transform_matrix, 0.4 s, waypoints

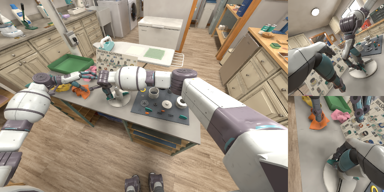R 668 224 65, -18 -7 -98, 92 35 -19, 0, tips 21 48 153, 34 67 154, 9 68 154. L 717 345 175, 22 -55 -80, -31 74 -60, 119, tips 21 14 152, 30 -130 154, 6 -130 154. Base. Head -6 52. Camera 148 -8 702, 61 -7 -79, -11 -99 0
right matrix: -0.352 0.919 -0.178 0.668 0.936 0.345 -0.067 0.224 0.000 -0.190 -0.982 0.065; gripper: 0.000; thumb: 0.021 0.048 0.153; index: 0.034 0.067 0.154; middle: 0.009 0.068 0.154
left matrix: -0.923 -0.312 0.225 0.717 -0.384 0.740 -0.552 0.345 0.006 -0.596 -0.803 0.175; gripper: 0.119; thumb: 0.021 0.014 0.152; index: 0.030 -0.130 0.154; middle: 0.006 -0.130 0.154
base: 0.000 0.000 0.000
head: -0.109 0.913

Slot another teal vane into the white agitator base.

right matrix: -0.336 0.928 -0.160 0.670 0.942 0.331 -0.058 0.217 -0.001 -0.171 -0.985 0.058; gripper: 0.001; thumb: 0.024 0.069 0.144; index: 0.031 0.055 0.150; middle: 0.008 0.058 0.149
left matrix: -0.923 -0.312 0.225 0.717 -0.384 0.740 -0.552 0.345 0.006 -0.596 -0.803 0.174
